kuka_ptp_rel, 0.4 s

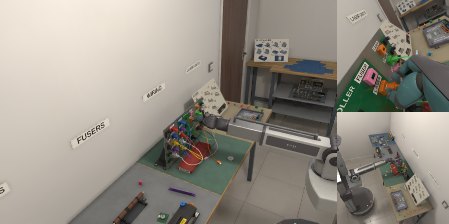R joints 2 95 168 -56 -58 149, 846 -172 1071, 89 -19 -41, -29 -94 -18, 0, tips 14 38 120, 20 63 123, 7 32 70, -8 29 64, -17 31 57. Torso joints 601. Base. Camera 398 1299 1964, 35 -81 -47, -93 -37 -6

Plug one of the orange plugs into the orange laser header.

PTP_REL {A1 0.82, A2 -0.78, A3 -11.4, A4 -0.63, A5 5.30, A6 -0.49}
